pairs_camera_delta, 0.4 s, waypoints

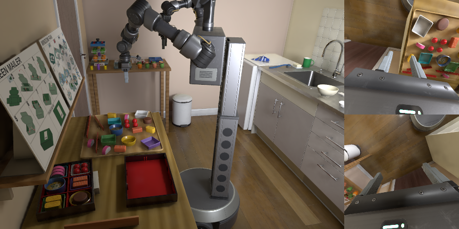R -59 -533 2039, -2 90 43, -11 43 -90, 110. L -287 -222 1652, -2 88 47, 13 46 -88, 47. Base. Camera 753, 2 -90 -43

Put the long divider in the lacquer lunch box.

R: position x=+1 y=+0 z=+0 | L: position x=-24 y=+57 z=-4 rotation rx=+3.3 ry=-17.1 rz=-6.8 grip=-32 | base forward=+0 left=+0 turn_left=+0.0
